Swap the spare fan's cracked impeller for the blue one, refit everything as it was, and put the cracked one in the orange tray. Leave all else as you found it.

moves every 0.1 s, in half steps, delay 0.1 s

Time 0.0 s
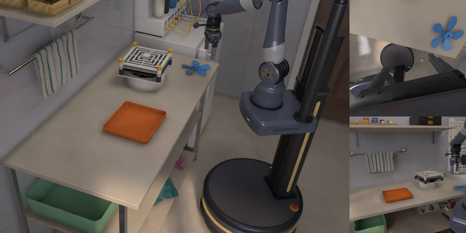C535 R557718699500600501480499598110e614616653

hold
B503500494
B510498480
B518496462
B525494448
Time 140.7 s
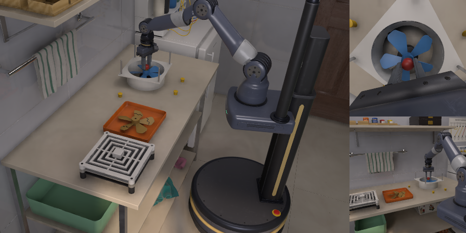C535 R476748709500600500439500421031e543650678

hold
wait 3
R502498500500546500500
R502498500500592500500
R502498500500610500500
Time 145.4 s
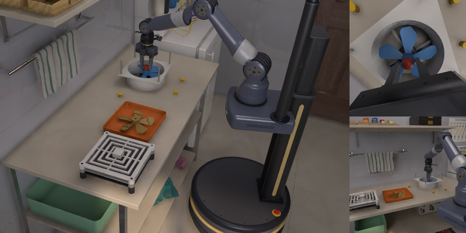C535 R476748709500600500592500460042e543650678

R502498500500390502500
R504498500500388500500
R502500500500388500500
R502500500500388500500
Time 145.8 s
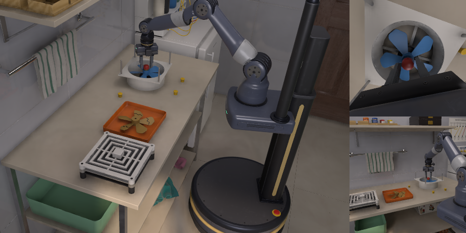C535 R476748709500600500586500550042e543650678

R502498500500388500500
R502498498498388502500
R502498500498390502500
R502498500500390502500
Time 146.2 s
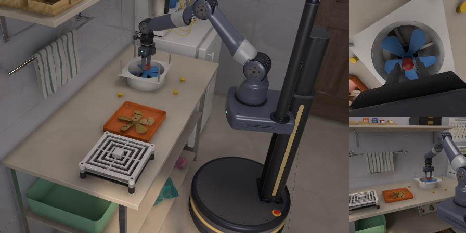C535 R476748709500600499521501598042e543650678

R502498500502386500500
R502498500500388500500
R502498500500390502500
R502498500500388502500
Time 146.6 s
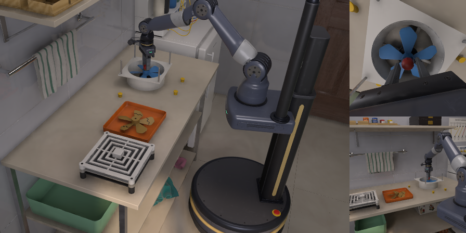C535 R476748709500600500442500581042e543650678

R502498500500388502500
R502500500500388500500
R502498500500388500500
R502498498500386502500
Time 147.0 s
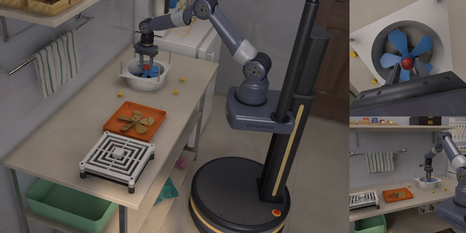C535 R476748709500600500403500523042e543650678

R502498500500390502500
R502498500500388502500
R502498500500396502500
R502498500500434500500
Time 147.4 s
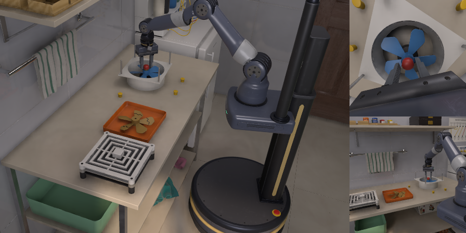C535 R476748709500600500418500443042e543650678

R502498500500474500500
hold
R502498500500500500460
R502498500500502500460
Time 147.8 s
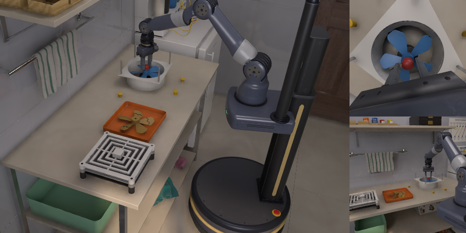C535 R476748709500600500439500421042e543650678

R502500500500500500460
hold
hold
hold
